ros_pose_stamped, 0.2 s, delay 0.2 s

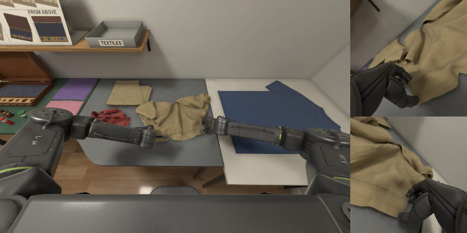R 481 -179 21, 0 0 -100, 100 7 0, 38, tips 13 14 104, 18 65 105, 4 65 105, -10 65 102, -23 67 92. L 428 128 21, 0 0 -100, -96 -26 0, 38, tips 13 -14 104, 18 -64 105, 4 -65 105, -11 -65 102, -23 -66 92. Base. Head 0 54. Camera 126 0 635, 58 0 -81, 0 -100 0
right_pose: {position: {x: 0.4810, y: -0.1791, z: 0.0213}, orientation: {x: 0.682, y: 0.731, z: 0.002, w: 0.000}}
right_gripper: {position: 0.0383}
right_thumb: {thumb_x: 0.0128, thumb_y: 0.0139, thumb_z: 0.1042}
right_index: {index_x: 0.0178, index_y: 0.0649, index_z: 0.1052}
right_middle: {middle_x: 0.0035, middle_y: 0.0648, middle_z: 0.1055}
right_ring: {ring_x: -0.0103, ring_y: 0.0652, ring_z: 0.1020}
right_little: {little_x: -0.0231, little_y: 0.0666, little_z: 0.0922}
left_pose: {position: {x: 0.4283, y: 0.1276, z: 0.0213}, orientation: {x: 0.795, y: -0.607, z: 0.000, w: 0.000}}
left_gripper: {position: 0.0377}
left_thumb: {thumb_x: 0.0128, thumb_y: -0.0142, thumb_z: 0.1043}
left_index: {index_x: 0.0179, index_y: -0.0643, index_z: 0.1049}
left_middle: {middle_x: 0.0037, middle_y: -0.0649, middle_z: 0.1053}
left_ring: {ring_x: -0.0107, ring_y: -0.0653, ring_z: 0.1022}
left_little: {little_x: -0.0232, little_y: -0.0665, little_z: 0.0921}
base: {forward: 0.0000, left: 0.0000, turn_left: 0.000}
head: {pan: 0.001, tilt: 0.948}

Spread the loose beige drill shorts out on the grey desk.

right_pose: {position: {x: 0.4805, y: -0.1798, z: 0.0090}, orientation: {x: 0.682, y: 0.731, z: 0.002, w: 0.001}}
right_gripper: {position: 0.0381}
right_thumb: {thumb_x: 0.0127, thumb_y: 0.0142, thumb_z: 0.1042}
right_index: {index_x: 0.0179, index_y: 0.0654, index_z: 0.1052}
right_middle: {middle_x: 0.0035, middle_y: 0.0647, middle_z: 0.1055}
right_ring: {ring_x: -0.0112, ring_y: 0.0655, ring_z: 0.1027}
right_little: {little_x: -0.0231, little_y: 0.0664, little_z: 0.0922}
left_pose: {position: {x: 0.4286, y: 0.1281, z: 0.0094}, orientation: {x: 0.795, y: -0.606, z: 0.001, w: 0.000}}
left_gripper: {position: 0.0376}
left_thumb: {thumb_x: 0.0126, thumb_y: -0.0143, thumb_z: 0.1043}
left_index: {index_x: 0.0179, index_y: -0.0641, index_z: 0.1049}
left_middle: {middle_x: 0.0037, middle_y: -0.0650, middle_z: 0.1053}
left_ring: {ring_x: -0.0106, ring_y: -0.0654, ring_z: 0.1022}
left_little: {little_x: -0.0231, little_y: -0.0666, little_z: 0.0921}
base: {forward: 0.0000, left: 0.0001, turn_left: 0.000}
